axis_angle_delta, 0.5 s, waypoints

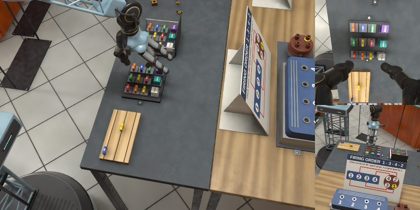R 482 586 189, 3 1 -100, 100 3 3, 59, tips 0 -42 175, 30 124 158, 0 40 178, -30 120 161. Camera 795 -154 1177, -17 49 -85, 97 24 -5

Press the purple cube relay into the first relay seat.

position: -0.2 -0.3 0.0; rotation: -0.84 0.54 0.07 0.5; gripper: 6.0; thumb: 0.0 0.0 0.1; index: 0.0 0.1 -0.1; middle: 0.0 0.0 0.0; ring: 0.0 0.5 -0.5
